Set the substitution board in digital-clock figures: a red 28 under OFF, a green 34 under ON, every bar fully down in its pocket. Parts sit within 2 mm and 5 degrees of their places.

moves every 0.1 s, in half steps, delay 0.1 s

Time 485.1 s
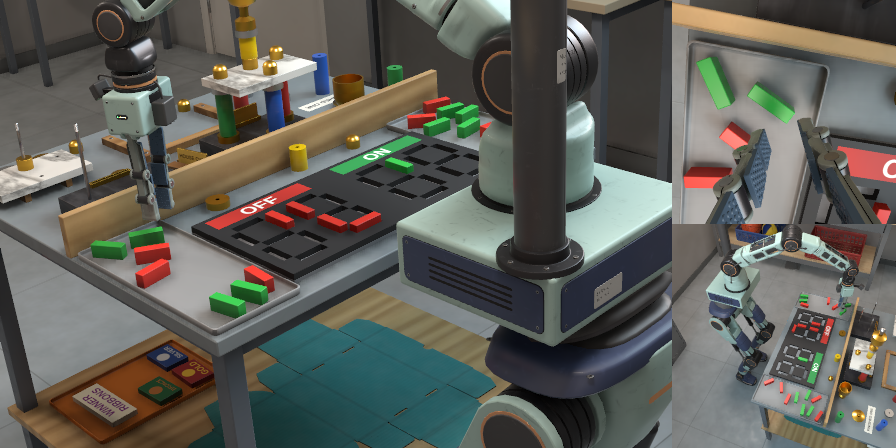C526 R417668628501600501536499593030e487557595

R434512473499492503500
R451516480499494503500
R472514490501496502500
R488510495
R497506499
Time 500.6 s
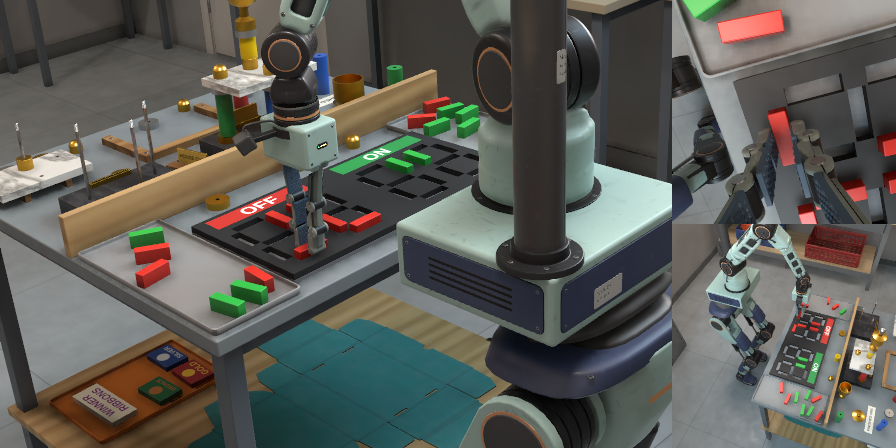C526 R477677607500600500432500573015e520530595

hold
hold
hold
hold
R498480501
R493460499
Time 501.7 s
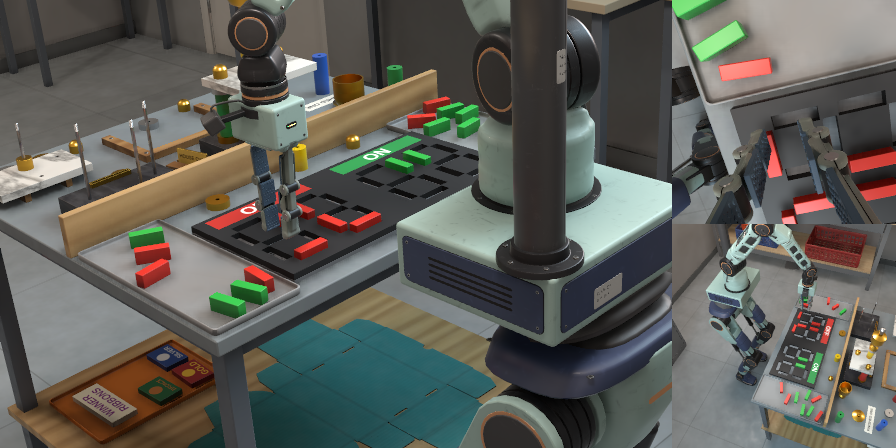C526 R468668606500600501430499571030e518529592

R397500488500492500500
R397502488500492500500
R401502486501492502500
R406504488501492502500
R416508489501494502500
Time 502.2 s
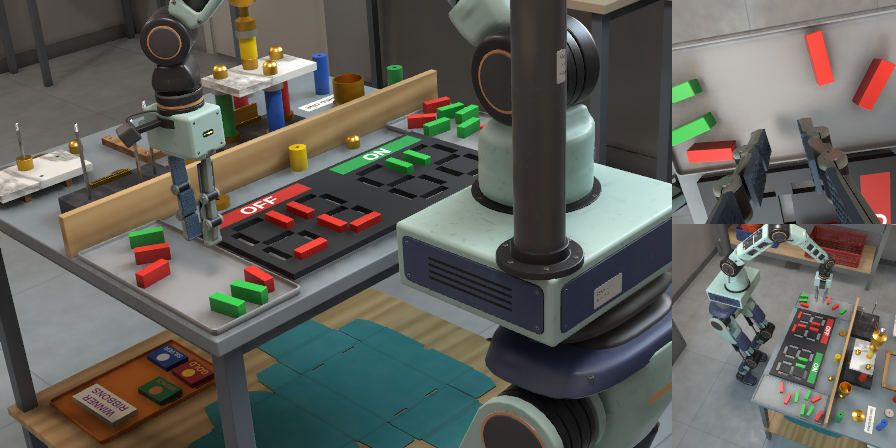C526 R437668602501600500424500565030e502540594

R434514494501494502500
R453514495
R474514498
R488512499
hold
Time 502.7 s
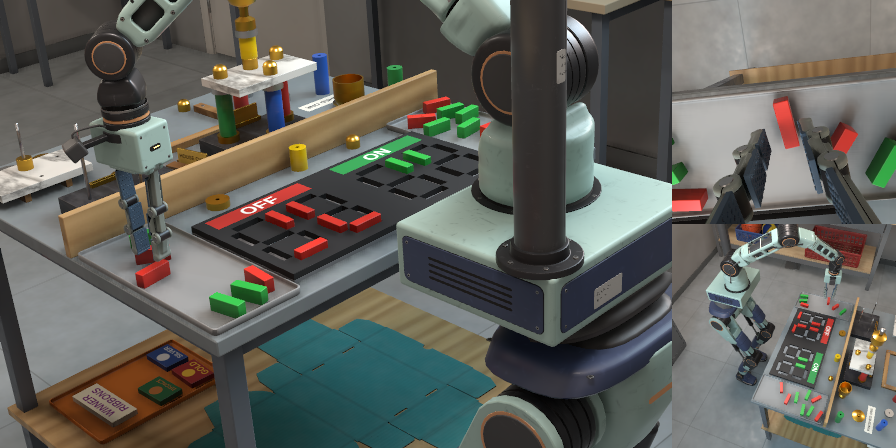C526 R421671600501600501421500562030e492550594

hold
R500500500
hold
R500502500
R500512500
R500522500
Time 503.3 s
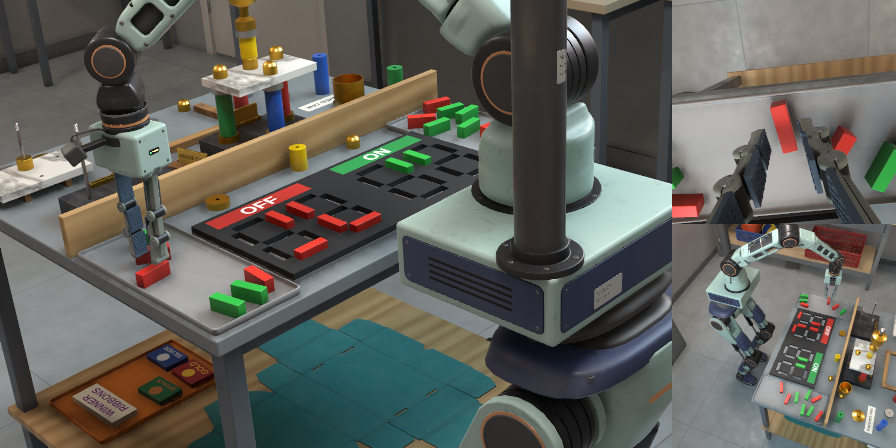C526 R421672600500600501421499562030e491550594

R500526500
R500522500500500500479
R500514500
R500508500
hold
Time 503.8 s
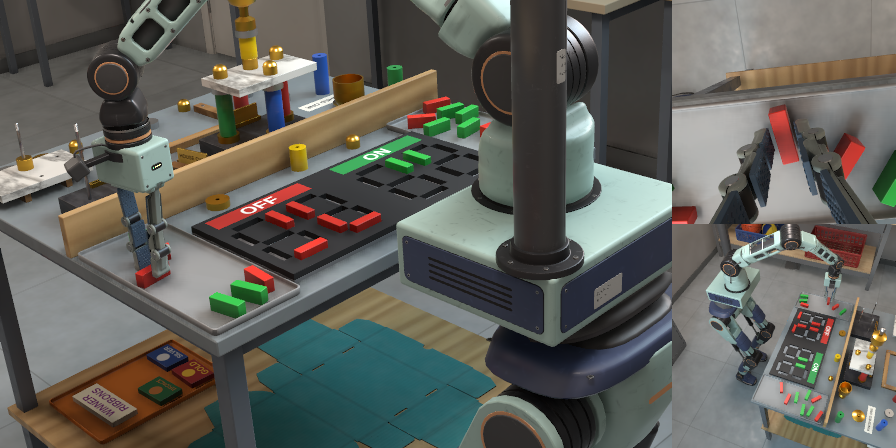C526 R421677600500600501421499562018e490553595

hold
hold
R500500500500500500493
hold
hold
R500482500
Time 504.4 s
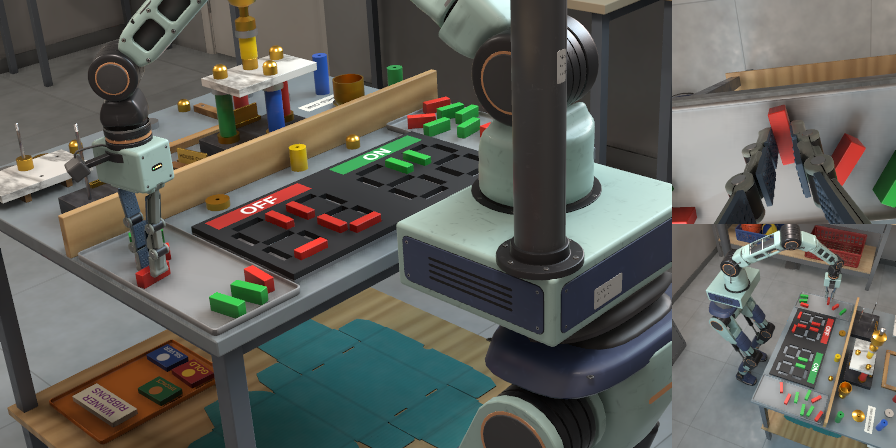C526 R421677600500600501421499562015e490553595

R503462501
R518448509500502500500
R539448518500504500500
R562462529500508500500
R577482537499508498500
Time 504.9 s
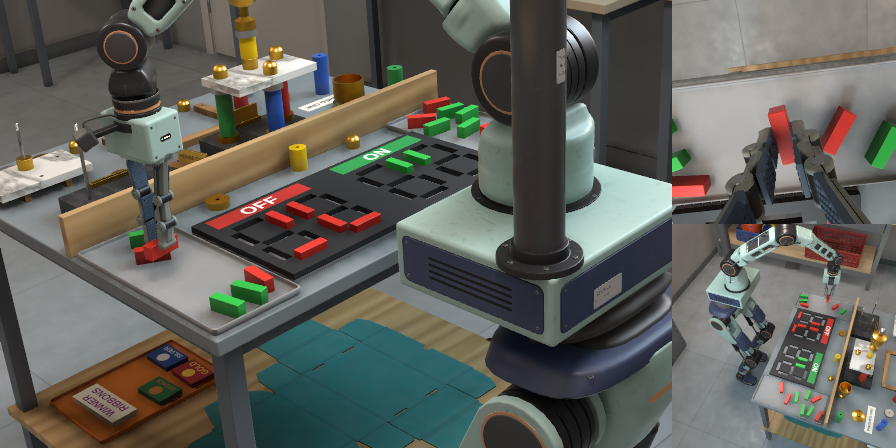C526 R425668602499600501422499563015e496546594

R584496540499508498500
R589500542499510498500
R588500540500510500500
R585502539500508500500
R580504538499508498500
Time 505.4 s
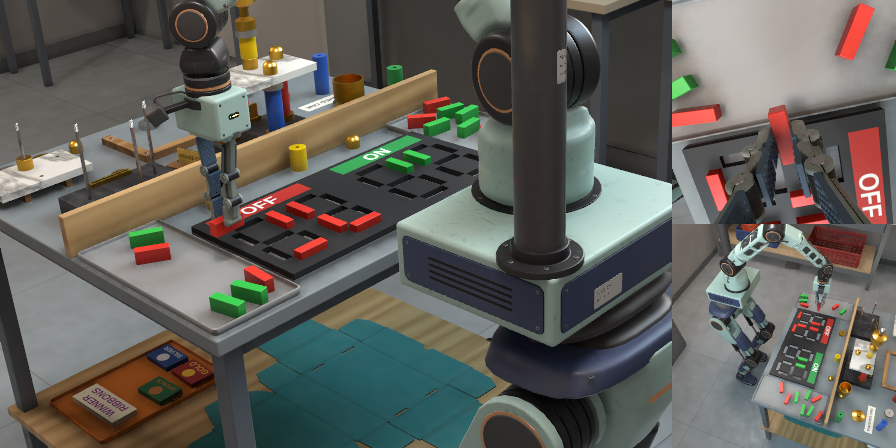C526 R450666613499600501428499570015e511536596

R568508532499506498500
R550514524499504498500
R533520517500504500500
R517518507
R506512504
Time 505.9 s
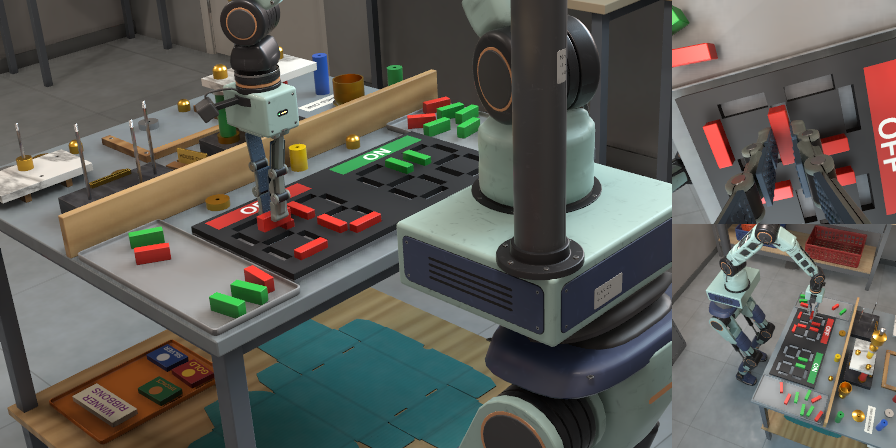C526 R465669620500600500432500573015e519534599

R500506500
hold
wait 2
R500502500
R500508500
R500510500
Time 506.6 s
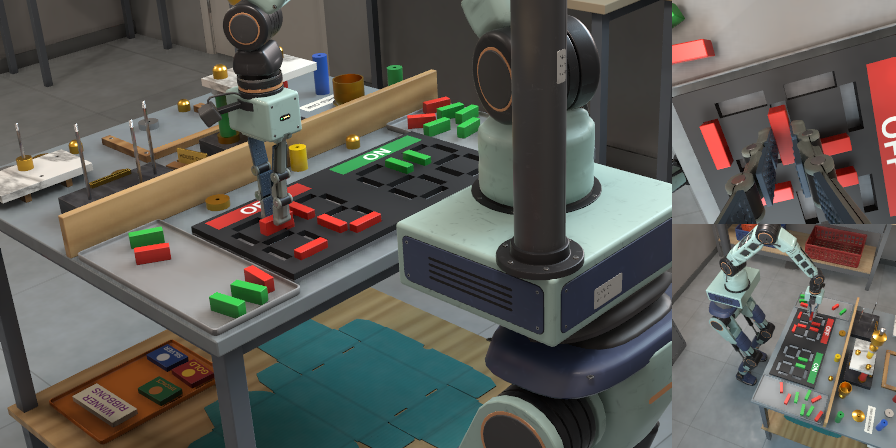C526 R465670620500600501432499573015e519534599

R500510500
R500510500
R500512500
R500512500
R500510500
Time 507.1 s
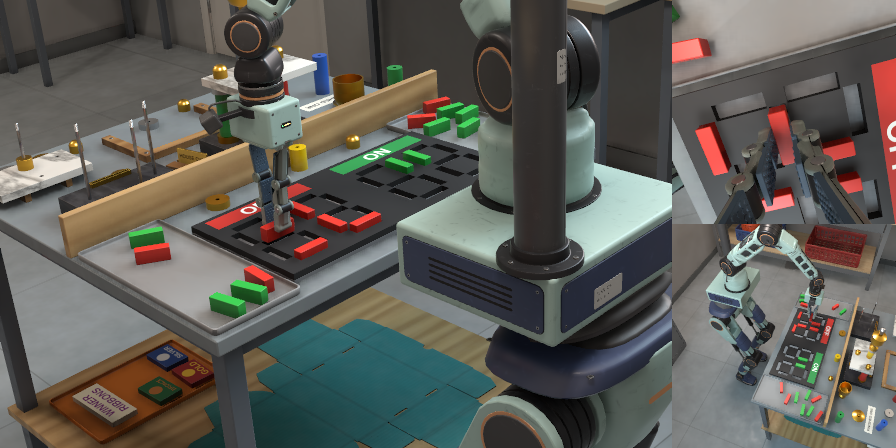C526 R465673620500600501432499573015e517536601

R500508500
R500510500
R500510500
R500506500
R500504500500500500515
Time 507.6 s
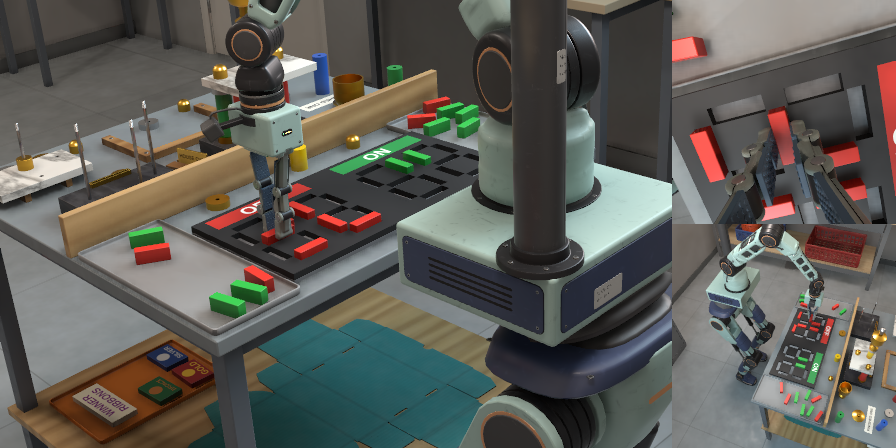C526 R465676620500600501432499573015e516537601

hold
hold
hold
hold
hold
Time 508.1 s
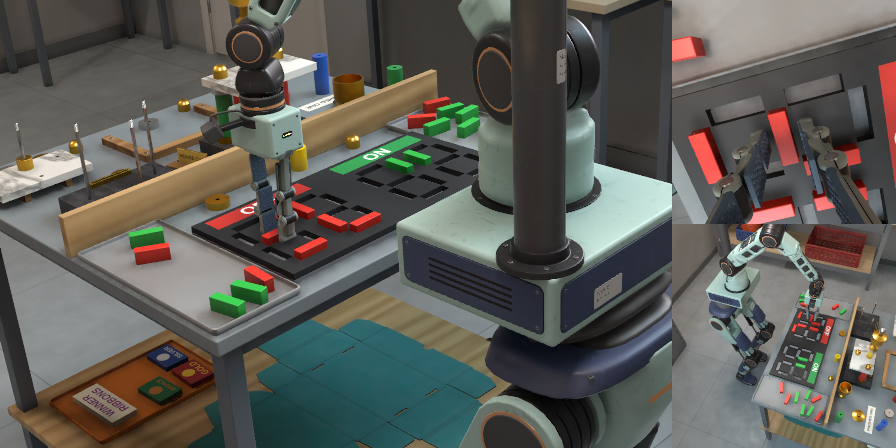C526 R465677620500600501432499573030e516538602

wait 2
R497480499
R491460500500504500500
R462456497500514500500
R432466494500524500500e475506490
R410484490499530498500
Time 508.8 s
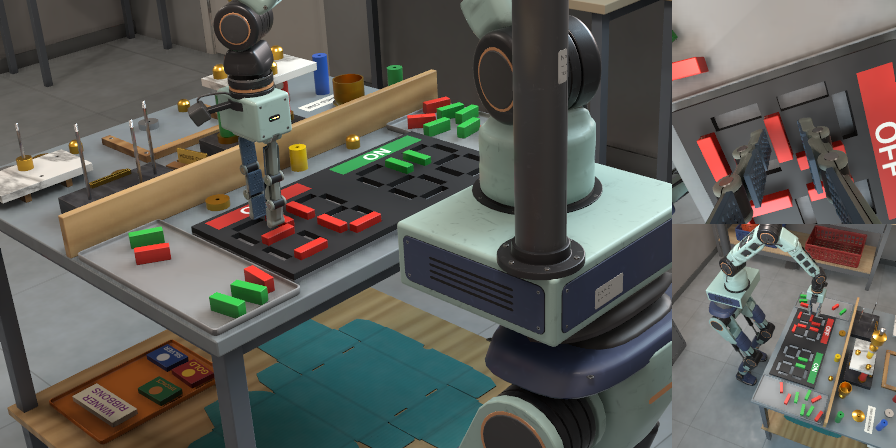C526 R461670620499600501436499577030e517535599

R401496490500532500500
R393500490500532500500
R396502490500530500500
R404504489501530502500
R417508491503526501500
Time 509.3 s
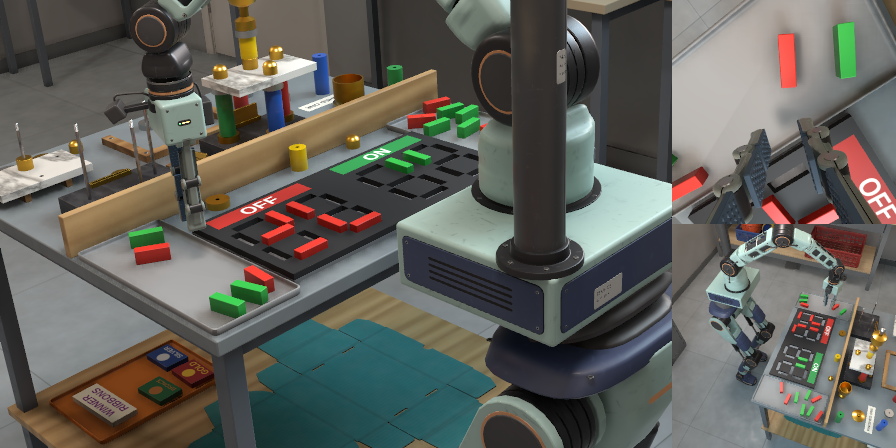C526 R432668617501600500463500593030e500544597

R433510492501520502500
R451514496501516502500
R472514499501510502500
R488512499
hold
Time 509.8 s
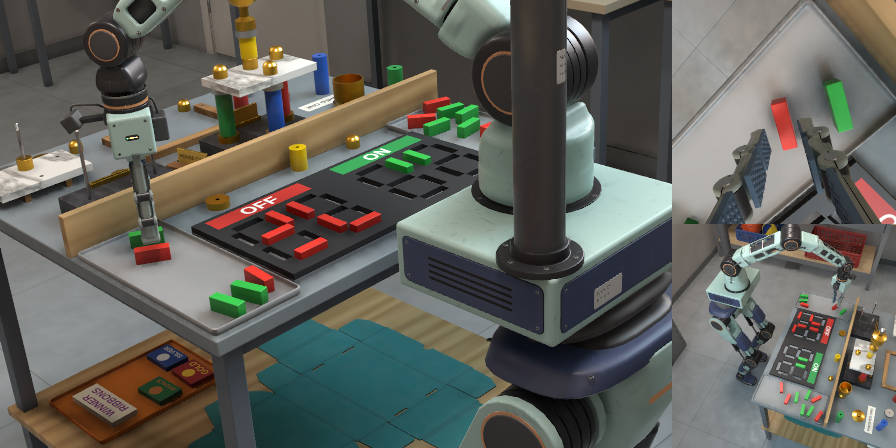C526 R418671616501600500478500597030e489554595

hold
hold
hold
R500512500
R500522500
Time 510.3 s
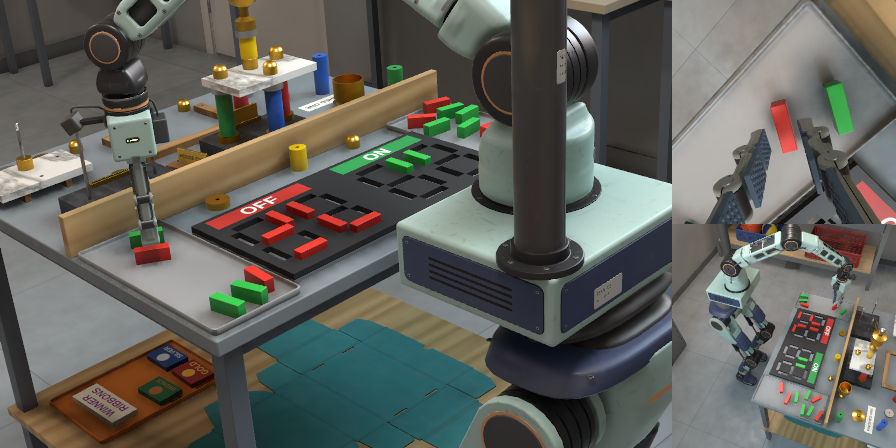C526 R418672616500600501478499597030e489554595

R500526500500502500500
R500524500500502500479
R500516500
R498506501
hold
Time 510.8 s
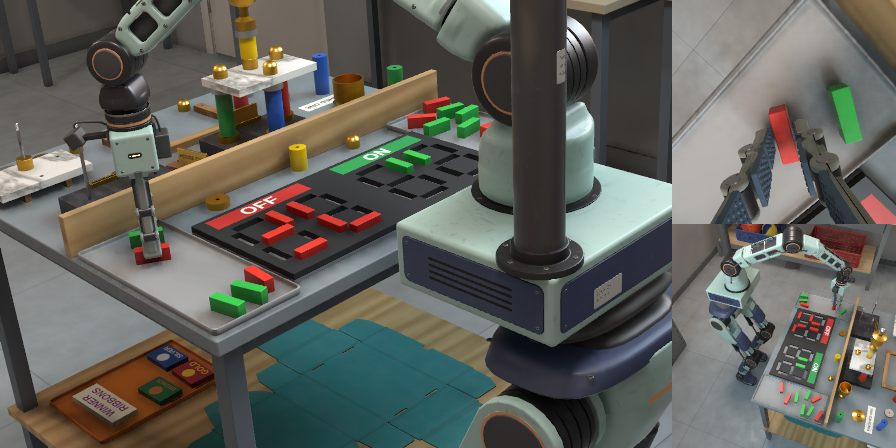C526 R418677616500600500478500598016e487557596

hold
hold
R502500499500500500493
hold
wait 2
R498480501
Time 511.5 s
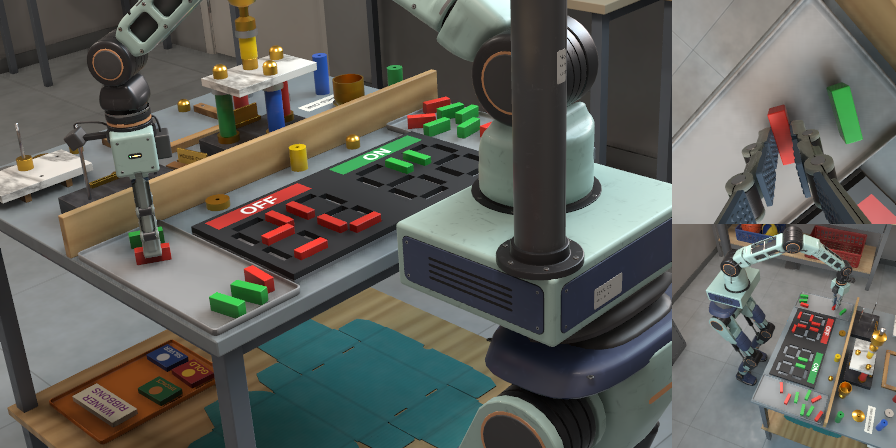C526 R418677616500600500478500598015e487557596

R501458502500498500500
R519446511500488500500
R540450522500478500500
R562466533500470500500
R576486539499466498500
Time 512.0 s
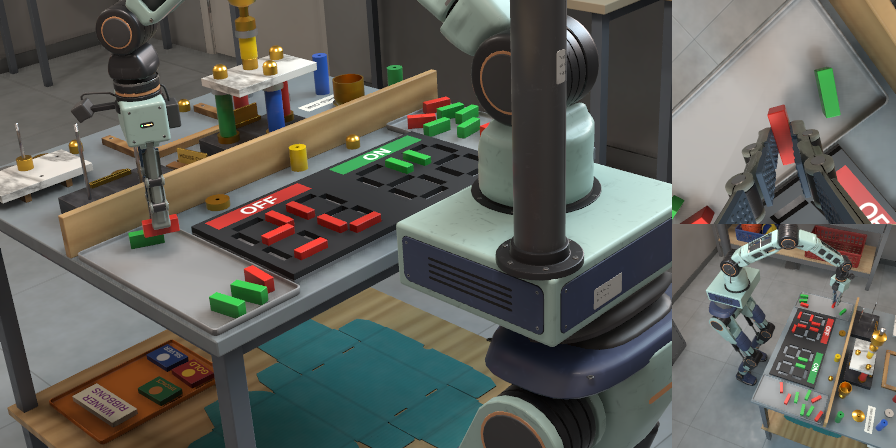C526 R424666619499600501467499595015e493550596

R584498545499464498500
R583500543499466498500
R580504542499468498500
R567506535500472500500
R550514528500478500500
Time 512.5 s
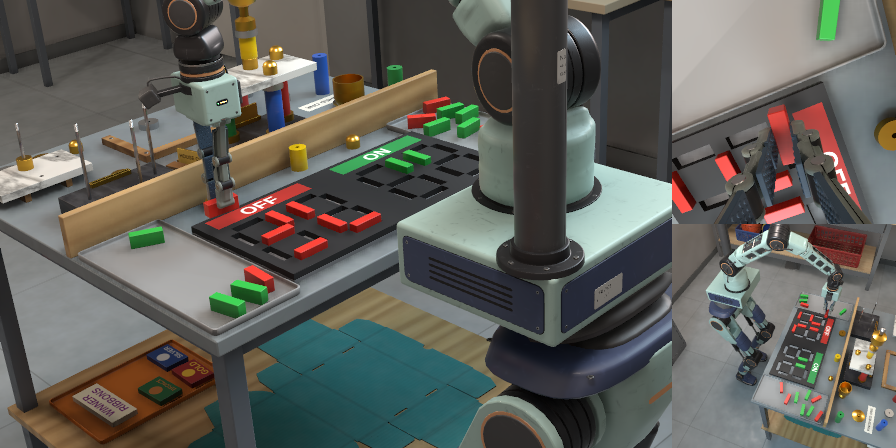C526 R446666630500600501439499580015e508543602

R534518518499486498500
R516518510499492498500
R505514504
hold
hold
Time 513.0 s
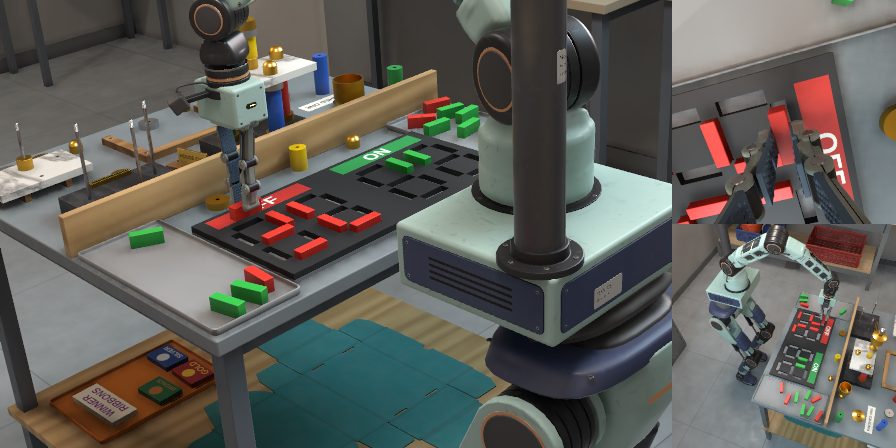C526 R452670634500600500432500573015e513543606

hold
hold
R500506500
R500510500500502500500
R500512500
R500510500
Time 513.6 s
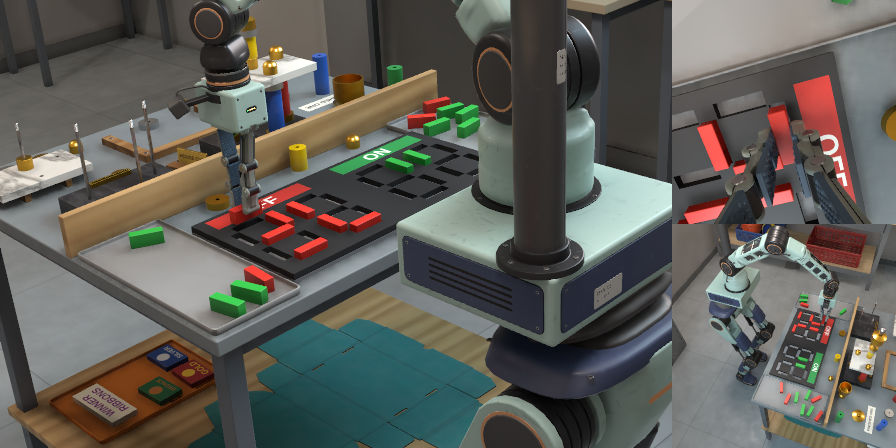C526 R452672634500600500432500574015e513544607

R500510500
R500510500
R500510500
R500510500
R500510500
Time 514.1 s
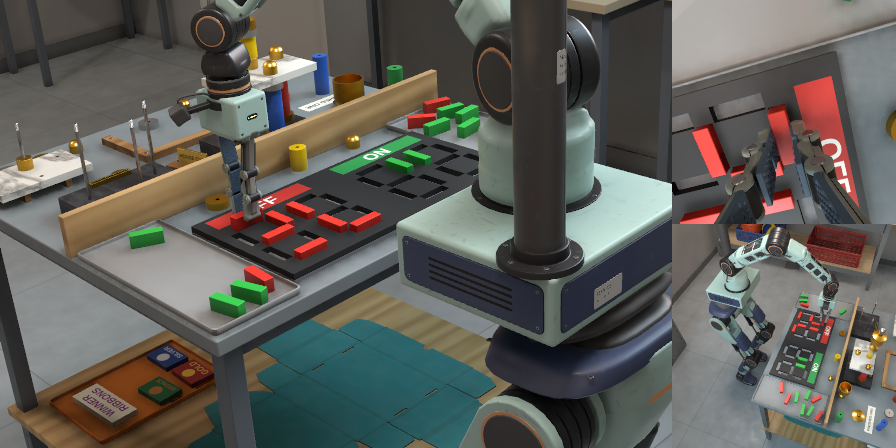C526 R452674634500600500432500574015e512546607

R500510500
R500508500
R500506500501500502515
hold
R500500500500500500500
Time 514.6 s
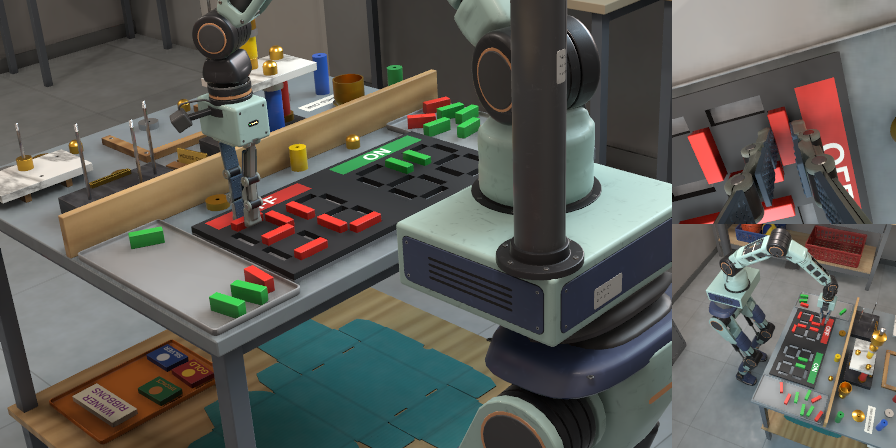C526 R452677634500600501433499574020e511547608

hold
hold
hold
R500482500
R496464500500502500500
R473458496500510500500
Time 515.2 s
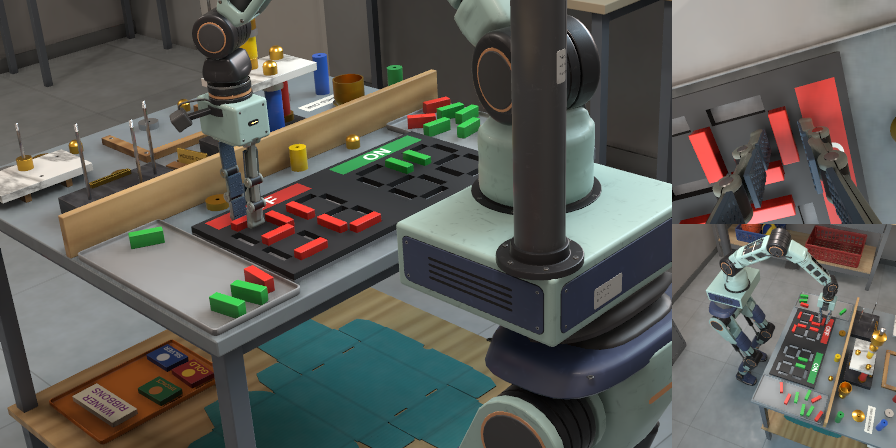C526 R452675634500600501433500574030e511546607

R447466493500520500500
R424480492500526500500e460520492
R417494491500528500500
R412500491500528500500
R414502490500526500500
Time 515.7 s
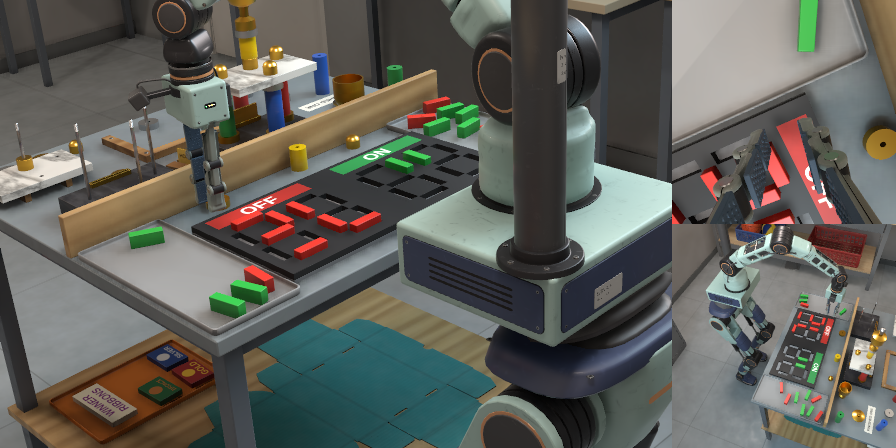C526 R437668632500600500447500585030e504548604

R418504490500526500500
R429508494503522501500
R443512493501518502500
R461514493501514502500
R477514498
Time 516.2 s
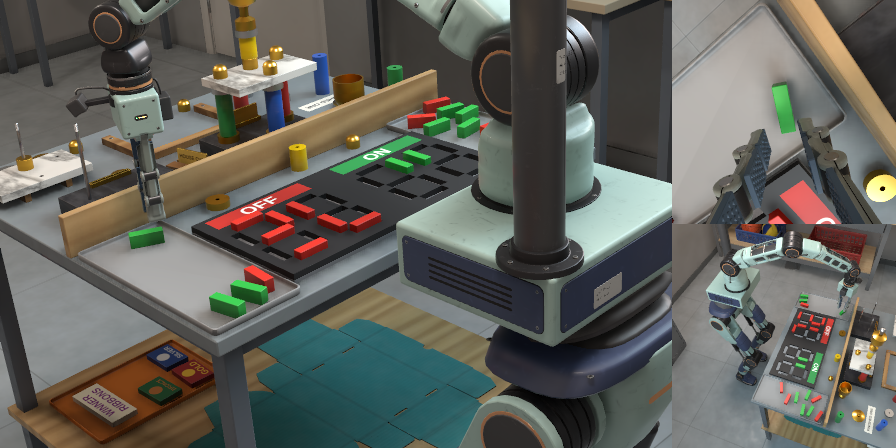C526 R418669630500600501466500594030e489560601

R491510500
hold
hold
R498500501
hold
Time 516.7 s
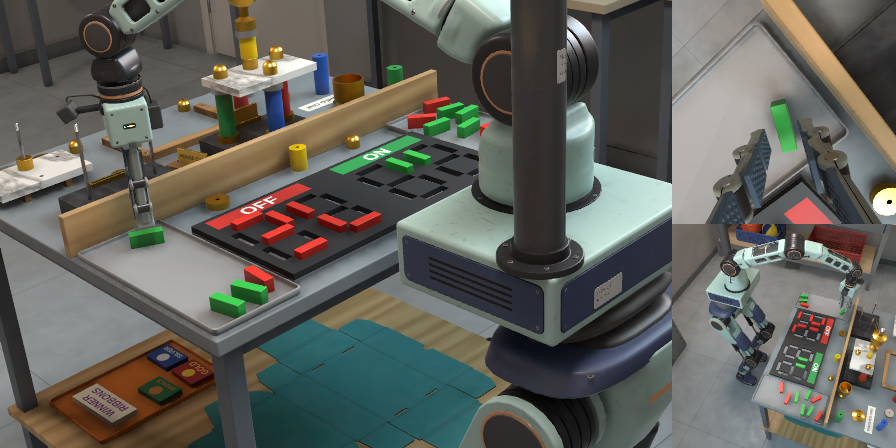C526 R414672630500600501470499595030e487563600

hold
R499512498500502500500
R500522500
R500528500
R500524500500500500479
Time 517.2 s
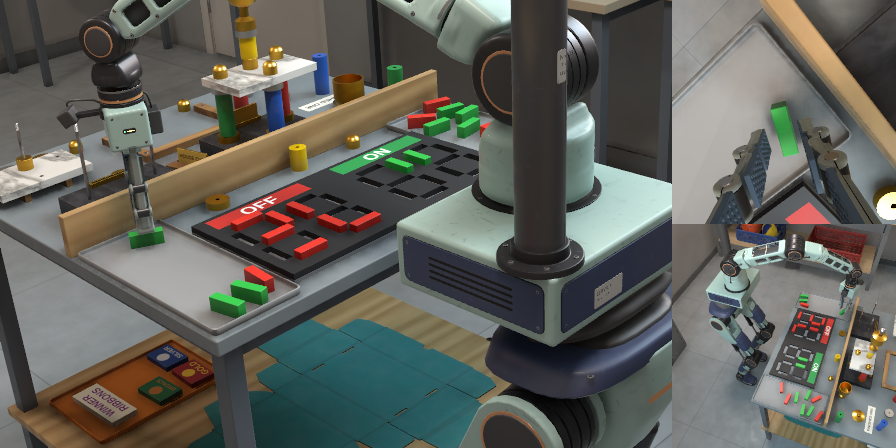C526 R413674630500600501471499596030e486565600

R500516500
R501506502
hold
hold
hold
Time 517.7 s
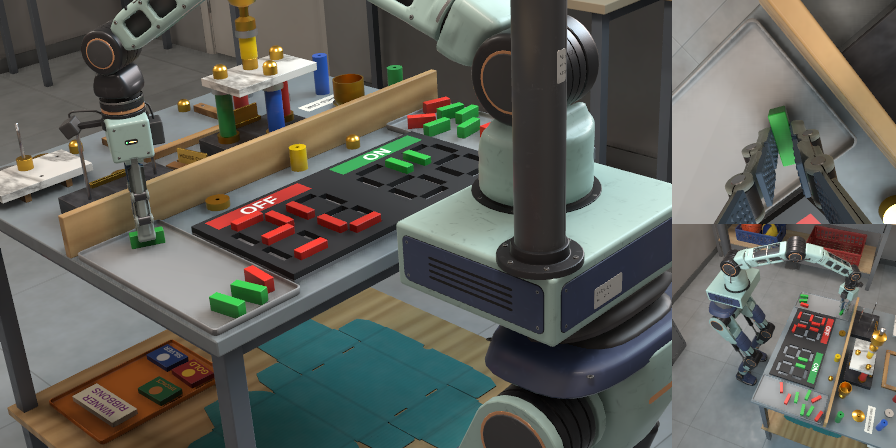C526 R413678630500600501471499596015e486567601

R500480500500500500493
R503456501
R524444503500496500500
R550448510500492500500
R578466516500490500500
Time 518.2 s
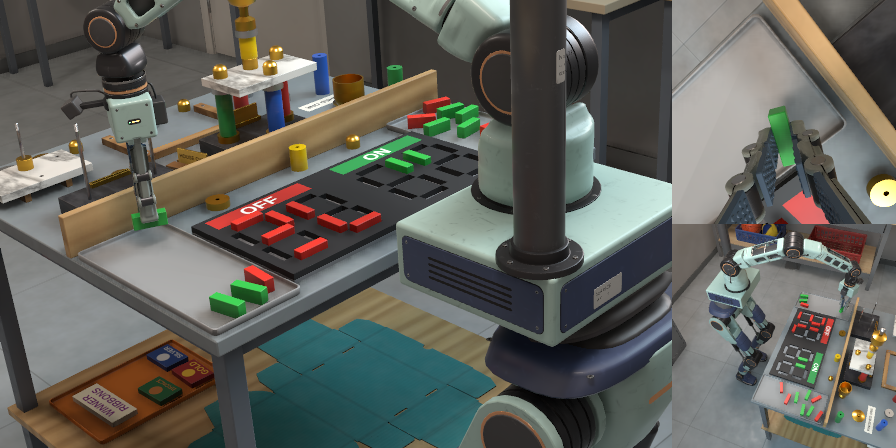C526 R417669630500600501469499595015e489561600

R597486518497490499500
R605498520497488499500
R605500520499488498500
R607500519499488498500
R604500519499488498500
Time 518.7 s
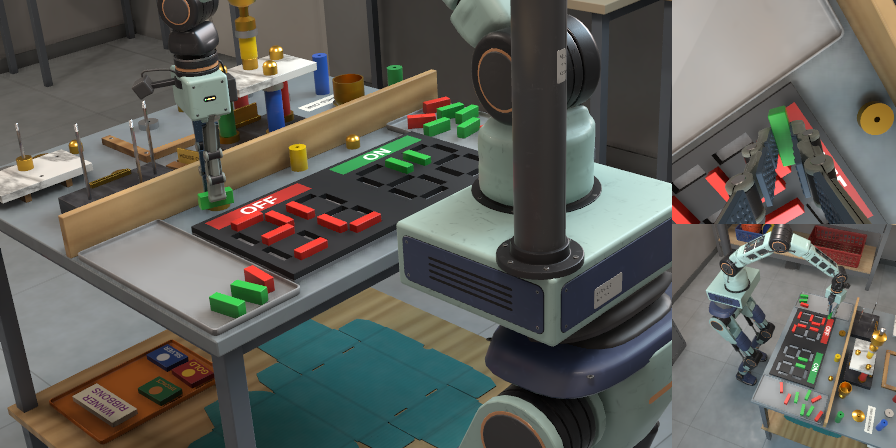C526 R444666636499600501459499591015e506545603

R603500521499488498500
R605500520499488498500
R605498520499488498500
R605498520499488498500e567476504
R605500520500488500500e567480504
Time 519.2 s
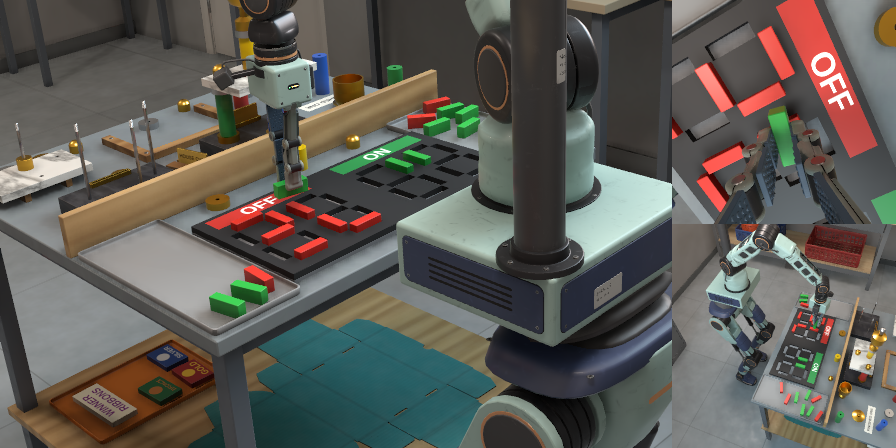C526 R473666641500600501449499586015e524536604

R605500520500488500500e563482499
R605500520499488498500e561484496
R605500520499488498500e561488496
R603500521501488497500e558488495
R605500520501488497500
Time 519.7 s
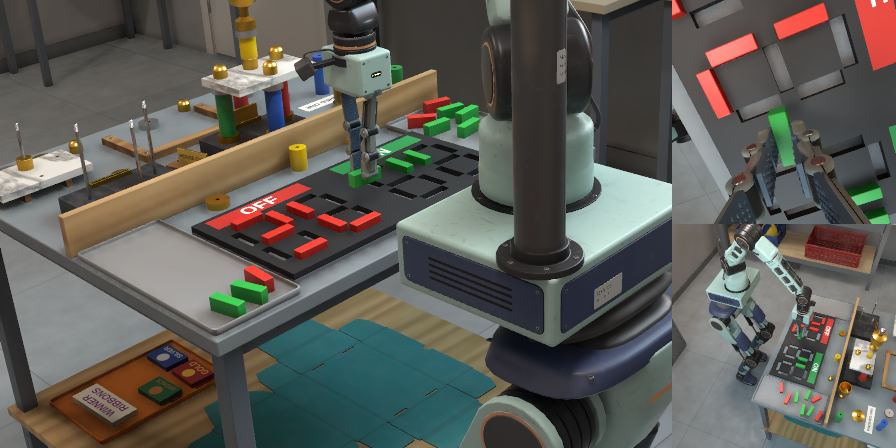C526 R501666647500600501439499580015e542531604

R595504519500490500500
R582508516500490500500
R565514512
R544518507499496498500
R522518504
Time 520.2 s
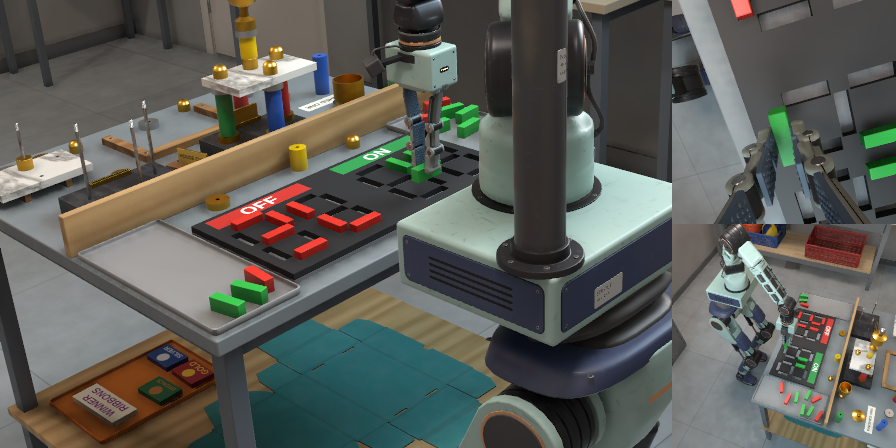C526 R524668650500600500433500574015e555531603

R505514502
R498506501502500499500
R500502500
hold
R500500500
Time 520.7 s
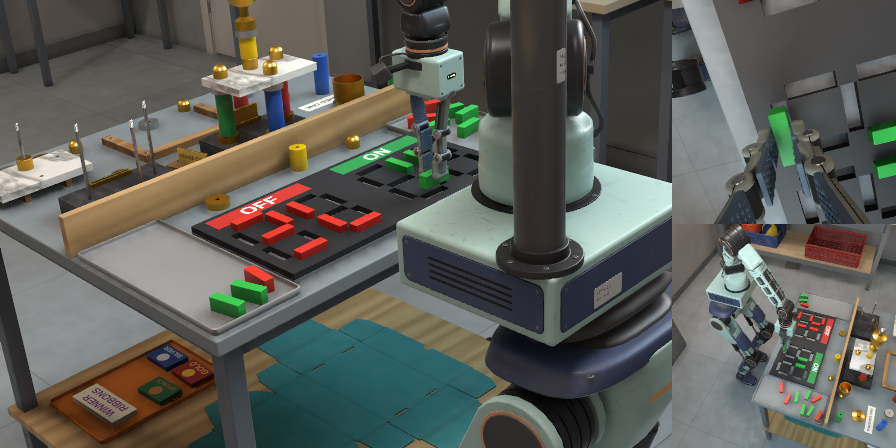C526 R525670651500600501432500574015e556532605

hold
R500504500
R500508500500498500500
R500512500
R500512500
R498512501
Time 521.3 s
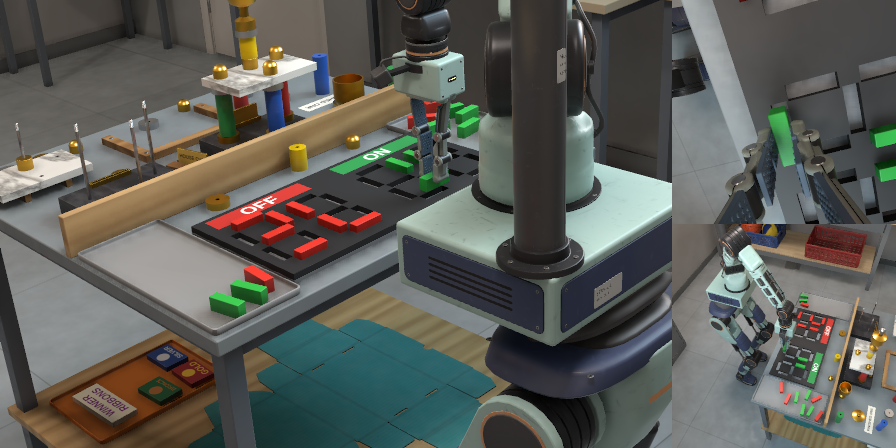C526 R525672651500600501432500573015e556533606

R500510500
R500510500
R500510500
R500512500
R500512500
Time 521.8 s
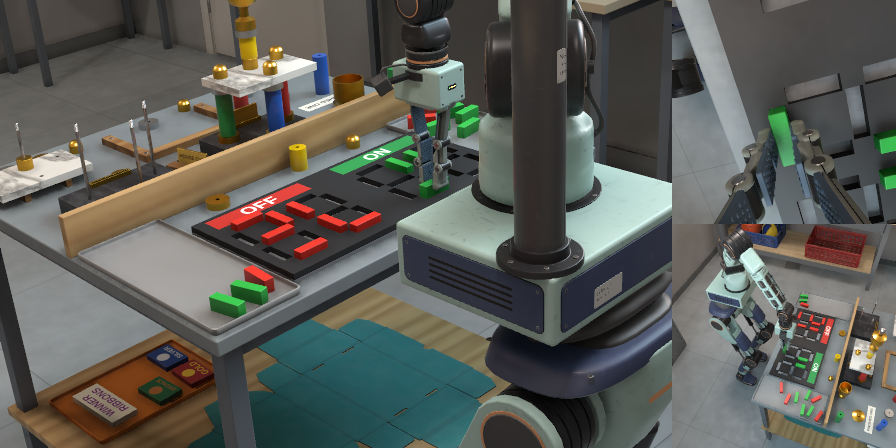C526 R525675651500600501432500573015e555535608

R500508500
R500504500500500500515
R500504500
hold
hold
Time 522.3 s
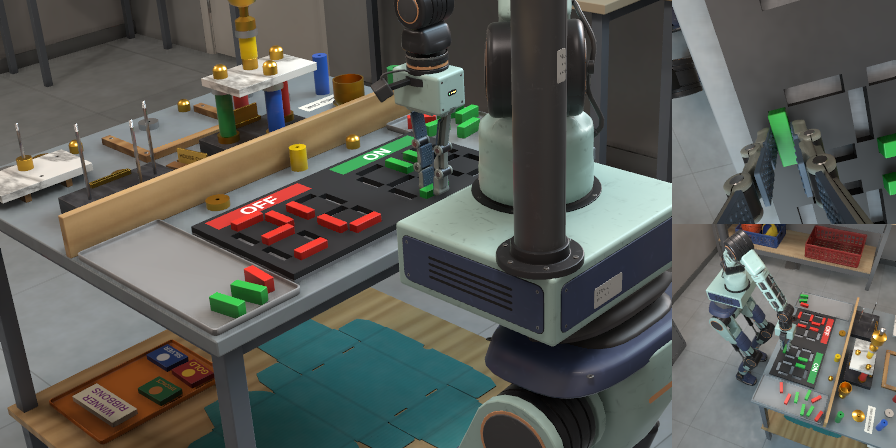C526 R525677651500600501432500573018e555536609

hold
hold
R502478499
R505458506500498500500
R519456528500492500500
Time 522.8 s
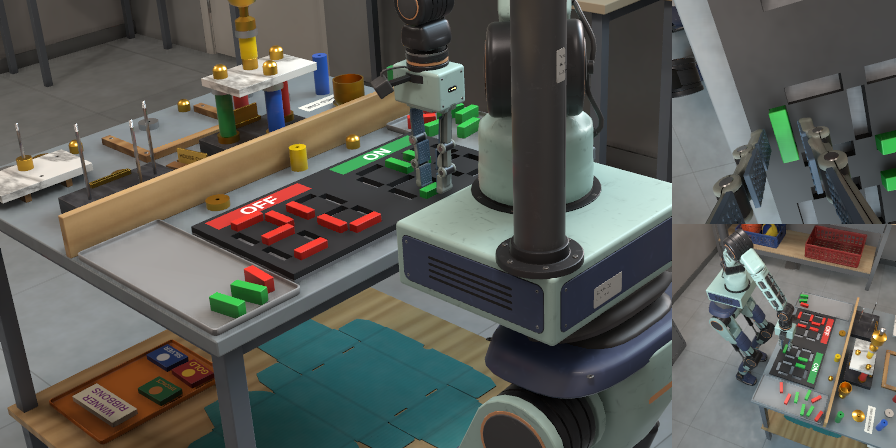C526 R525675651500600501432500573030e555535608

R536464556498486501500
R546480577498484501500
R554494587500482500500
R556502588500480500500
R557502590500480500500
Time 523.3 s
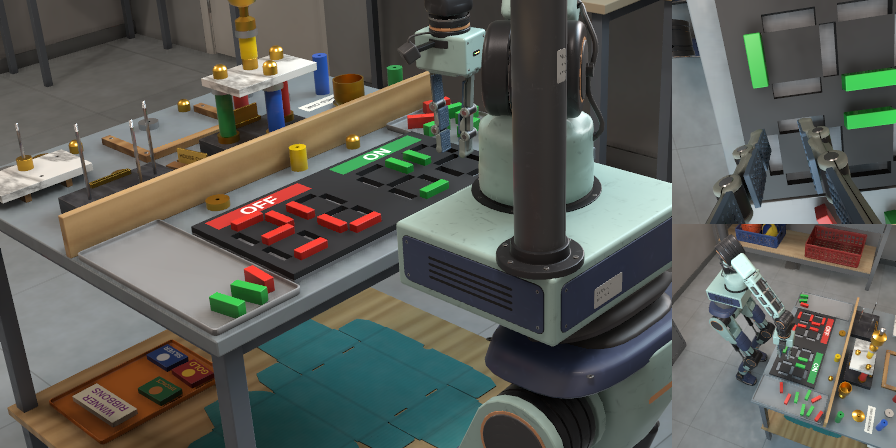C526 R537668669500600500422500562030e564537609

R556500591502480499500
R555502589502482499500
R552504579502482499500
R546508568503484501500
R536512556503488501500
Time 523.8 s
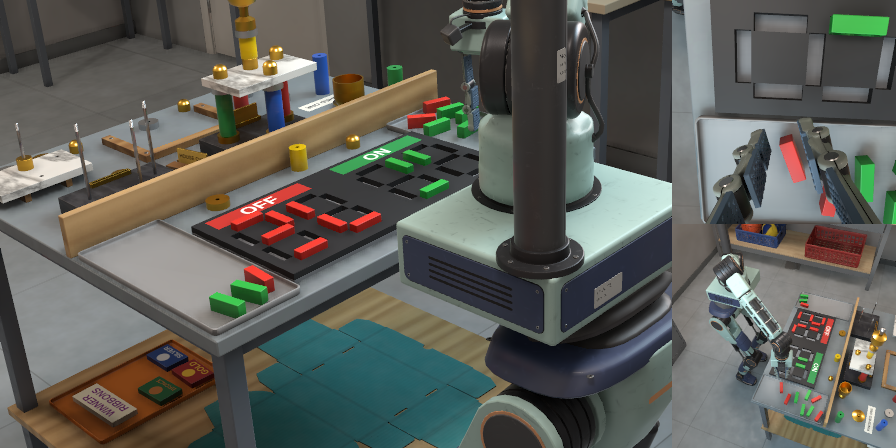C526 R552668692500600500412500547030e572552619

R524516542502492499500
R513514525502494499500
R505512511
hold
hold
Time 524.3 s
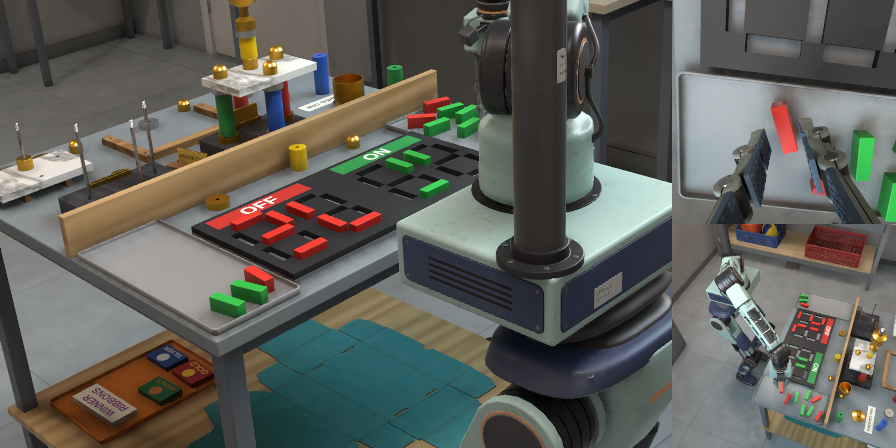C526 R556672700500600500409500542030e575561624

hold
hold
R500510500
R500522500
R501528502
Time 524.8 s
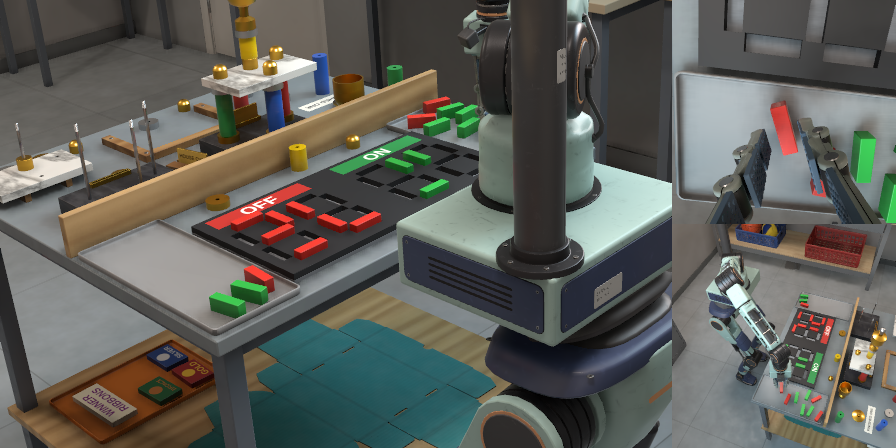C526 R556673699500600500409500542030e574561624

R501524502500500500479
R500514500
R500506500
hold
hold
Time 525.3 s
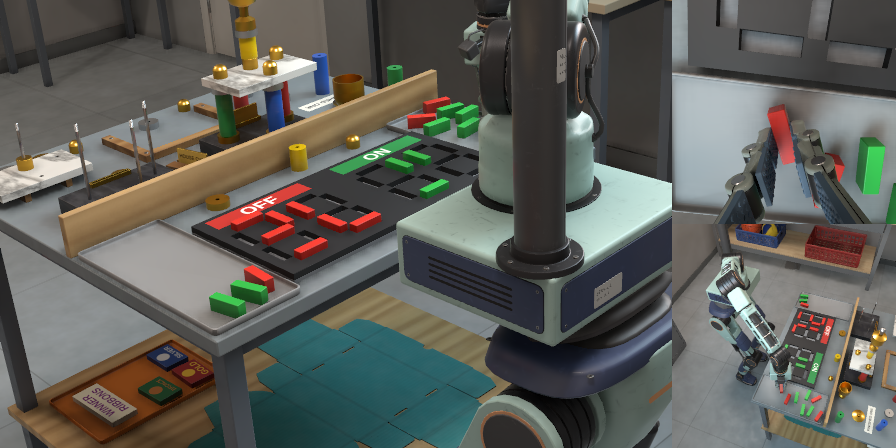C526 R556677700500600500409500542016e574564625

hold
R499500498500500500493
hold
hold
hold
R501478502
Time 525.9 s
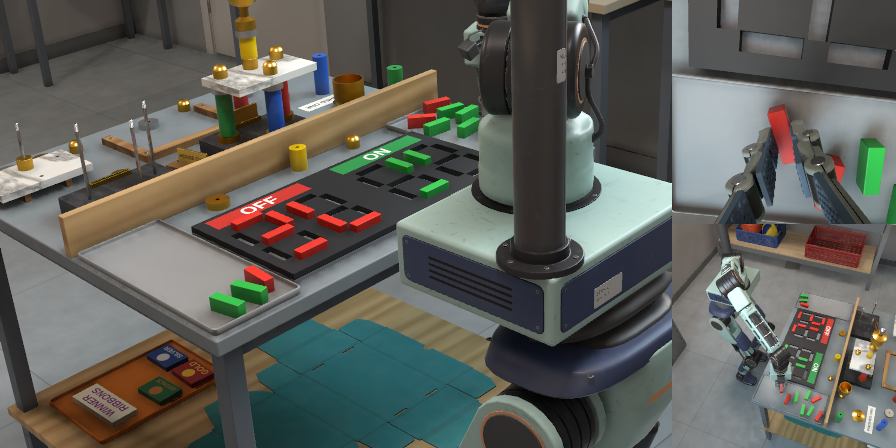C526 R556677700500600500409500542015e574564625

R497456499500502500500
R479444481500504500500
R458452463500508500500
R436468445500510500500
R421486433499512498500
